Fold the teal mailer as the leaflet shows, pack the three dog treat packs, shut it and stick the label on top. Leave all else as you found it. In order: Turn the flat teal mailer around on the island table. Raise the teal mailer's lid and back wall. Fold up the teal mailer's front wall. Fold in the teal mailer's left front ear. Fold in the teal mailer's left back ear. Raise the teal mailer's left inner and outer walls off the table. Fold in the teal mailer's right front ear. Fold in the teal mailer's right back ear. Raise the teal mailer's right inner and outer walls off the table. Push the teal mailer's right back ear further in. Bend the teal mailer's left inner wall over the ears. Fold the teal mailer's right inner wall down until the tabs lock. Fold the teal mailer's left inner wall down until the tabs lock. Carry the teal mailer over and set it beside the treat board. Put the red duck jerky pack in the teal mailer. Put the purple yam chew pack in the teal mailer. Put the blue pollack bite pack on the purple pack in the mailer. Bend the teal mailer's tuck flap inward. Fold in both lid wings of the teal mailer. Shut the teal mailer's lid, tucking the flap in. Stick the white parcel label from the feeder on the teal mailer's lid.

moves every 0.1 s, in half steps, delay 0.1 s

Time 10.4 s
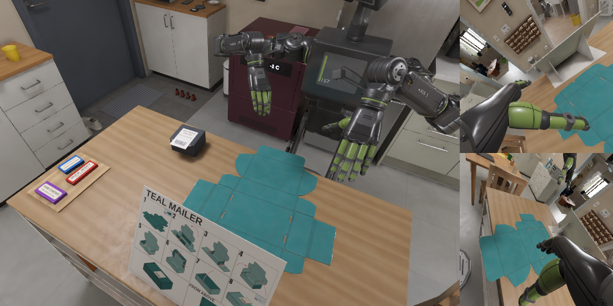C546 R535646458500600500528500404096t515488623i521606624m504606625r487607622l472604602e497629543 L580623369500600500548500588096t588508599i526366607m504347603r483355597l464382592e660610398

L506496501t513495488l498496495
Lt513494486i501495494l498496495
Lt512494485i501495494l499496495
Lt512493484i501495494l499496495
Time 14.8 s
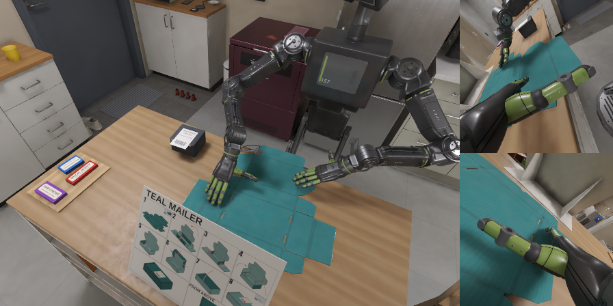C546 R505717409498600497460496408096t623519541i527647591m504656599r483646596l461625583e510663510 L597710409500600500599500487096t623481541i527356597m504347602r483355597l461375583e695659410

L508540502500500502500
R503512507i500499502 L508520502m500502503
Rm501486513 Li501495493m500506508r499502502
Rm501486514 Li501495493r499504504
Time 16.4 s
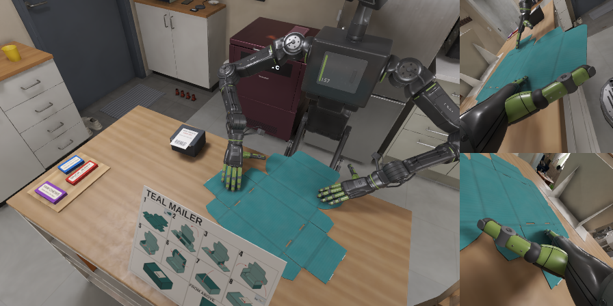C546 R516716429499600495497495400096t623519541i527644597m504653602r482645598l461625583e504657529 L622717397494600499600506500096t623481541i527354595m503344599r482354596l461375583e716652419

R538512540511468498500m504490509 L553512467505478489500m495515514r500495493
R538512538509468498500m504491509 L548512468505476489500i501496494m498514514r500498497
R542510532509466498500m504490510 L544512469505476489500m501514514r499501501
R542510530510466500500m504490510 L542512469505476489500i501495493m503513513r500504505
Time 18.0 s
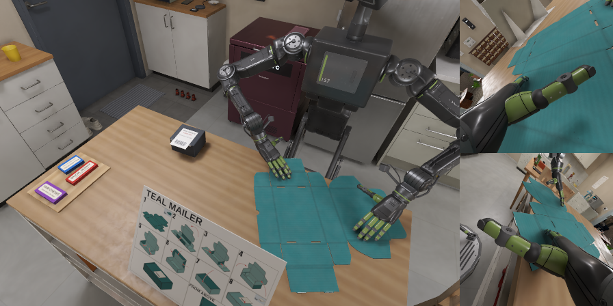C546 R553717441501600497573497431096t623519541i526645596m502657596r482646596l461625583e504656526 L638716371495600496581507559096t623481541i527356596m500346601r483357599l461375583e724648423

R564504488505478503500i502500500m499488513r502500500 L495518470511478490500m509510511r501499499
R563506486505482503500i503499500m506491511r502499500 L490518473511480490500m507510511r497499499
R564508488507484504500i502499501m514495507r501499501 L487516475511482490500m502512513r492499499
R566510489507486504500i500499501m514495507r500499501 L485514478511484490500m494512513r490499499
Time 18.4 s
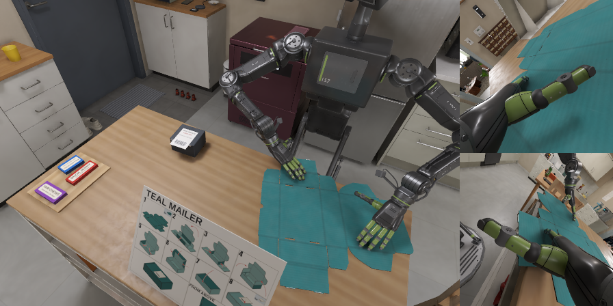C546 R565717438501600496580497441096t623519541i528644596m496654600r483646596l461625583e507660517 L637717365495600496573506568096t623481541i527356596m511345599r486355597l461375583e720650421

R567508487507488504500i498500501m514494507r499500501 L485514478511484490500m487510511r490501501
R560508487505490503500m512494507r498500501 L486514480508486492500m486508509r499502502
R547508490505492505500i497499501m509492509r497499502 L491516486508490492500m486507508r505501501
R530506497m502489512r497498502 L496514491510492492500m486508507r511499499
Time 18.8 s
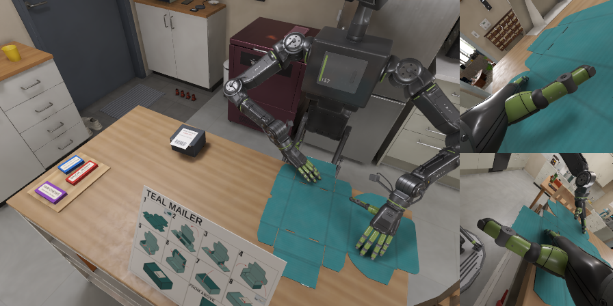C546 R580717434503600497585496447096t623519541i527644596m512657598r482646597l461625583e512664508 L632717360496600496566506575096t623481541i527356596m505344598r476354596l461375583e715654419

R514506501i499498502m493490512r498497503 Li499501501m488507507r514500500
Rm486492508r500500499 Li499502502m492506505r514503502
Ri501500500m486494506r503501498 Li499503504m497509510r509505504
Ri501501499m486495504r506501498 Li500504505m503511512r502506506
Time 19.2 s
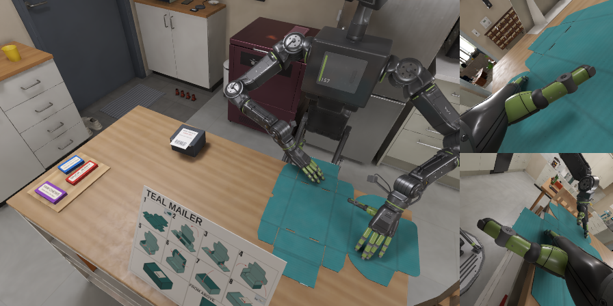C546 R583717434503600497586496448096t623519541i525642598m507655600r480644598l461625583e513665506 L631717359497600496565505576096t623481541i527356596m499343597r488354595l461375583e713655418

Ri502501498m486492507r503500500 Li500504506m506514515r496506508e490508498
Ri503501499m490489510r500500501 Lm508514514r489506508e488526507
Rm496487513r498500501 Li498503503m510513513r487506507e485538513
Ri501500500m503488513r497499501 Li497500499m510512512r487505504e482544516
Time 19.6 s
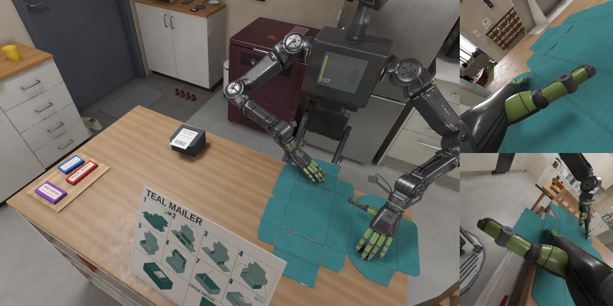C546 R583717434503600497586496449096t623519541i527644596m498655599r484645597l461625583e514665505 L631716358496600495565506576096t623481541i528358599m503345600r487356599l461375583e713657419

Ri499499501m509489512r498499501 L505518505510498492500i496496493m508510510r488502500e477546517
Rm514490511r499500500 Li496496493m505509510r492498495e475546519
Rm514490511r501500500 L503516507i499497495m502508509r500496494e471548520
Ri499500500m514489511r501500500 L500514508i502500501m497509510r512496495e466548521
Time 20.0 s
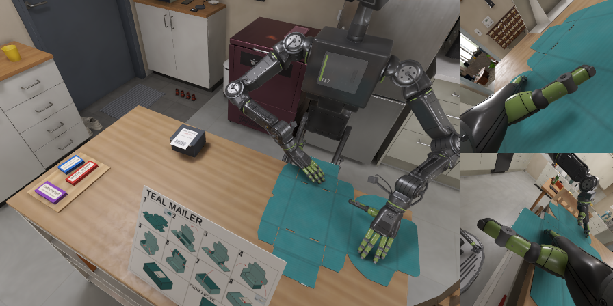C546 R583717433503600497586496448096t623519541i528643597m504655600r481645598l461625583e514665505 L632717358497600495564506577096t623481541i524355593m509344599r472356596l461375583e711666424

Rm511487512 L499512506i503502504m493512512r514498499e463546520
Rm507489511 Lm490514514r507501503e459544519
Rm501491509 Lm490514514r500502504e454544520
R499494504506498508500m496491509 L510498511510502494500m490513513r498502503e472530516
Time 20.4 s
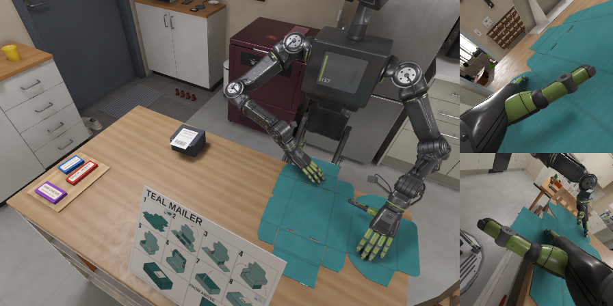C546 R582717433503600497585496447096t623519541i527643597m510655600r482645598l461625583e514665505 L631717359496600496564506577096t623481541i526356596m504345600r484353595l461375583e705676430

R497462495507502506500m491492509 L526466520510506494500m493514513e509500506
R493446478503512505500m488490509 L545454537507514497500m498514513
R491462459501526504500m491498501 L561472555501520502500m507506506
R491486451501534502500m500505495 L571494568499524506500m508493494
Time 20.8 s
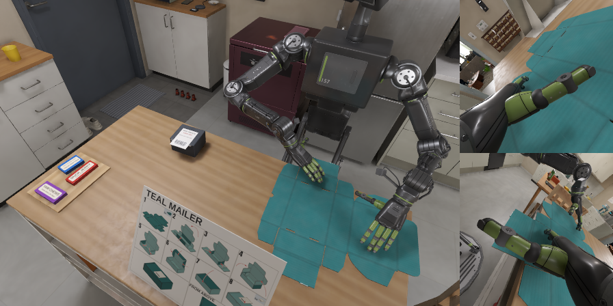C546 R581710430501600499581499441096t623519541i527643597m499645610r482645598l461625583e513663503 L638711364497600498570504571096t623481541i527357597m497359613r483355597l461375583e708678434

R486494445500536500500m505508493 L574502572498526508500m506489490
R483498443500536500500m506506495 L565504564497524505500m502490490e575460558
R483500441500538502500 L547508552497520503500e551470547
R483498441500538502500 L536512541500516502500e535476535
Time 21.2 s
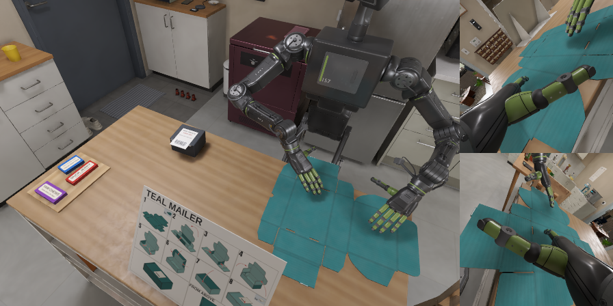C546 R578709417500600500562500422096t623519541i527643597m503653602r482645598l461625583e516664497 L653712378492600495582509557096t623481541i527357597m504348603r483355597l461375583e727670447

R485498441500536500500m501501499 L533512536502514499500e529478527
R484500443498536500500m500501498 L540510542504518499500e529474525
R484500443498536500500 L553506553508524500500e534466530
R484498443500536502500m500502498 L564508562510526502500e531470542
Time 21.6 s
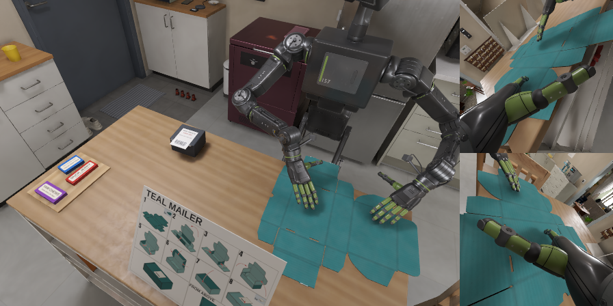C546 R575709404500600500537500407096t623519541i527643597m504653603r482645598l461625583e522665491 L661715387491600498589509546096t623481541i527357597m504347602r483355597l461375583e734664454

R486496445500536502500m500504495 L564522562508526508500e518490554
R487504448498534500500m500504495 L554538551504522511500
R488520456498530500500m500502498 L534548530500512510500
R490534471500520502500 L518550519499504506500m502506507r500504504
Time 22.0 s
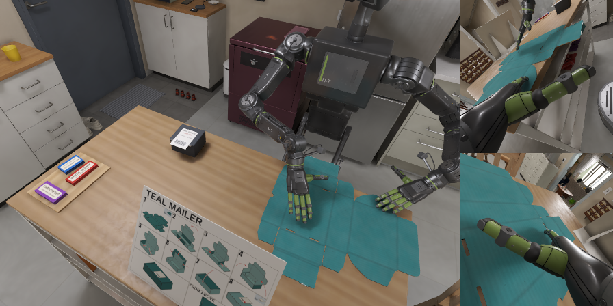C546 R572710391500600500512500401096t623519541i527643597m504656599r482645598l461625583e529666483 L674720398484599503594514530096t623481541i527356596m503342596r482352593l461375583e739662465

R496544493500510502500m500499501 L509540512500502502500i500503504m502513515r500507509
R495538511m500498502 L510514509506502481500i500508510m503513516r500512515l499500499
R489520520500496500500 L515478499519502445500i501508510m504513515r500513515l498499498
R479512528502492500500i500499501m500494507r500498502 L517464490523502427500i501510512m504513515r500513515l497499497
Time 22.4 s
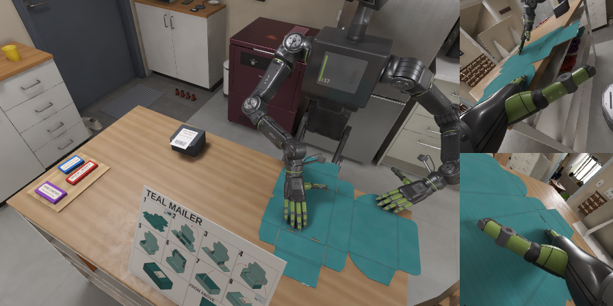C546 R570717390500600498505498400096t623519541i527645595m505658596r482647595l461625583e533669482 L675721398485599501595514529096t623481541i527353593m504340593r482350591l460375583e737665469

R470510540504490501500i500498503m499490511r500496504 L512486476514494450500i500513513m503513515r499513515l500499498
R462510551506488499500i500497505m499487514r500495506e453492543 L504512466505484477500i497512512m499513515r496514514l501499499
R460508556506486499500i499496506m498486515r500494507 L494522462503476488500i493508508m491513514r492514514l502499499
R460510556508486500500i499496505r499495506 L489526460502474490500i487505505m486513514r489511510l501499499
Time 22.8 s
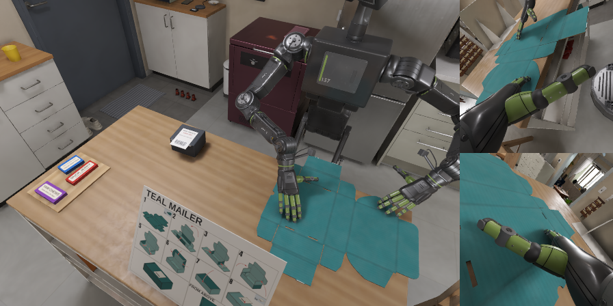C546 R565716398500600496514497401096t623519541i527643597m505656599r483644598l461625583e526669489 L675714392504600504594495534096t623481541i532360601m513345599r485356599l460375583e741653455

R460512556508486500500i499497503m498487513 L481528459502474490500i487501500m486511512r489509507l501501501
R460514558508486500500i500505493m499487512r499500501 L473528459502476490500i487497495m486509509r491505503
R464514559510484500500i500505494m499488512r499502497 L466526461504478491500i494493491m486508509r498502500l501501502
R464514559510484502500m500489511r499505494 L461524464506478491500i503490488m486509508r507498498
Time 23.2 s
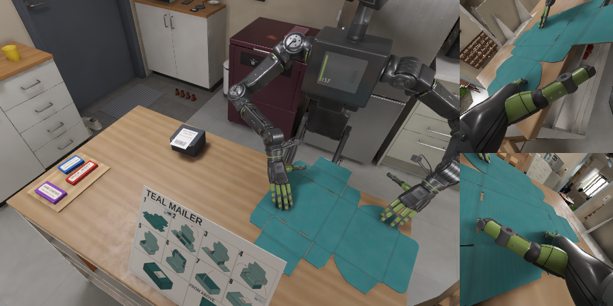C546 R557716409500600496525496403096t623519541i526642599m503653602r482643600l461625583e516667501 L668715384499600500588501547096t623481541i517359599m504346601r474358600l461376584e738657451

R465514562510484502500i501505493m502490510r500505493 L453522464504480493500i510494494m490510510r513496497l500501501
R469512563508482500500i501502497m503489511r501502497 L448520467503484495500i509501502m495507508r513497499
R471512563508482500500i501500499m504488512r501499501 L443518470506486493500i505505506m500500501r511499499
R471510561510482500500m504487513 L436516473508488492500i502504505m509495494r501500500
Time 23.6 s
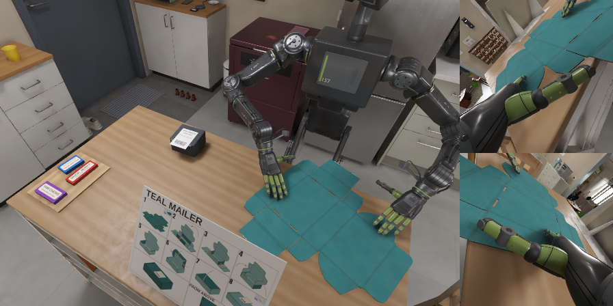C546 R550717421500600496537496407096t623519541i527645595m504654601r482647595l461625583e510663513 L657717376496600496583505556096t623481541i526353593m497345600r485353596l462377585e731664446

R473510562510480502500m504487513r500499502 L432512474508490492500m515495492r498501501
R477512562508478502500m504486513 L425510478506492493500i501501502m515496492r494503503
R481512563508478502500i500503496r500499501 L422508484506494493500i501504505m514498494r491506506
R483510564510478502500m504486514 L421506488506496493500i501507508m505497494r490509509
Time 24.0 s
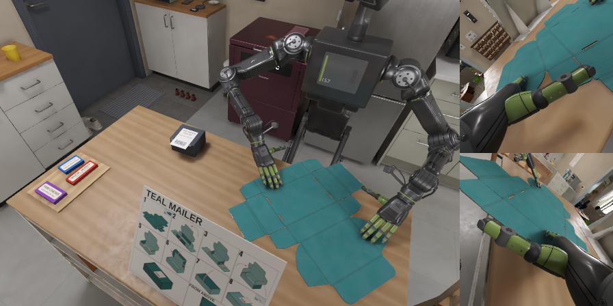C546 R545717431500600496547496412096t623519541i527643598m504654601r482646597l461625583e505658523 L644718371497600498579504561096t623481541i526354594m510340593r485352594l462377585e719673439

R483510564510478502500m504486513 L420508492i501509510m494497496r492512512
R486512560508476502500i500502498 L417510495i501510510m490501503r497512512
R488512559508474502500m503487513 L414512501i502509509m491505507r504510511
R489512557509476504500m503487512 L412514506i503507506m495506509r513508509
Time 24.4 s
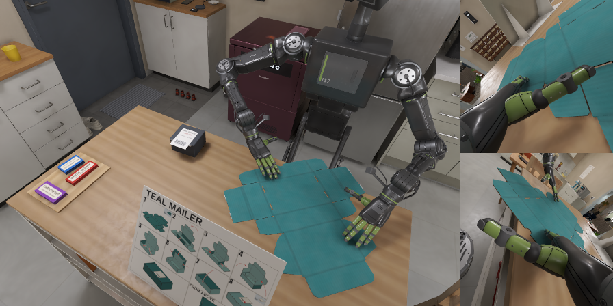C546 R542716444501600495562496421096t623519541i527645595m505653602r482645597l461625583e502652532 L625716369496600497578505563096t623481541i526359599m507339592r474358599l462377585e705679433

R492510554509476504500i500498502 L413516513506502491500i503503503m498506507r514506507
R496510552509476504500m502487512 L413516519506504491500i503500499r514504504
R501512556509478504500e496480518 L410516524508506492500i503496496m500503503r514502501
R504512552509484504500m501489510 L416516526508508492500i502495494m500504505r511500499
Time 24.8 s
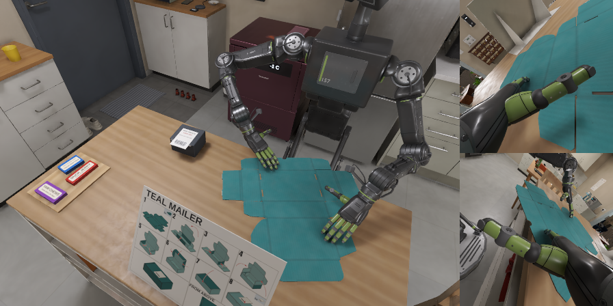C546 R540716454502600496573496432096t623519541i527644597m505653603r482645597l461625583e501648539 L607717371496600497578505562096t623481541i528359599m504345599r485357599l462377585e690683430

R508510545509490504500m502490510 L431514525i500496496m502507509r504500500
R508510535 L454510520506506493500i497497497m503508510r494501501
R505510522m503492509 L478510513i497501501m504510512r487503503
Rm505492509 L494510507i498503503m507514515r487504504
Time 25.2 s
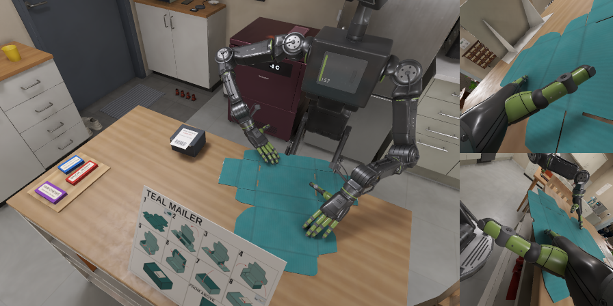C546 R541717461502600496576496435096t623519541i527643597m502654601r482645597l461625583e501644544 L594717375496600498580504560096t623481541i527353593m502343597r488354596l462377585e679684429

Rm507491510 Li500503503m509514515r487505505
Rm509489511 Lm512514514r490506505
R503498507m510487513 L503502507506504491500m514515514r496505505
R497468503507500506500m511486513 L512472511506510491500m513515514r505503504
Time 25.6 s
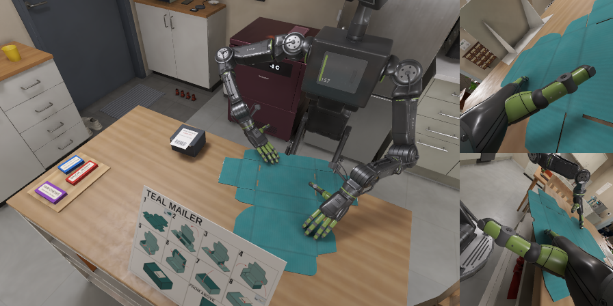C546 R541717461502600497576496435096t623519541i527643597m503655600r482645597l461625583e501644545 L593717374496600497580505560096t623481541i527356596m504344599r475356598l462377585e679684429

R490448498505508505500m508487512 L525452518506518491500m507515513r514500502
R478458487503518503500m499494505 L543460528503526495500m497509508r513497497
R468478480501528502500m493507494 L555478539502534499500m490495496r504497496
R463492475501532502500m492510490 L559494545502536499500m490489490r498498497
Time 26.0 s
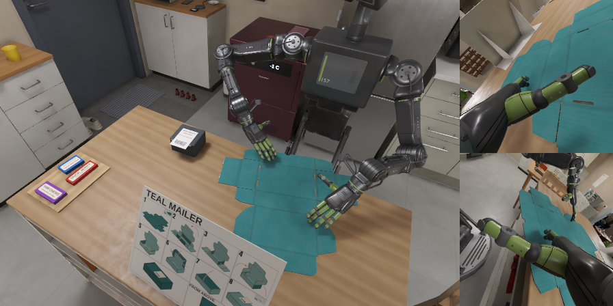C546 R537709460501600499569499427096t623519541i527644597m512642613r482645597l461625583e500641546 L600710380499600500588501547096t623481541i527357596m512360613r486357600l462377585e684682426

R462496471500534500500m494509491 L559498545500536498500m494489490
R460498470500534500500m497505495 L559498545500536500500r498499499e560486514
R459498472500532502500 L559498545502536500500
R459498472500532502500 L559498545502536500500m500499499
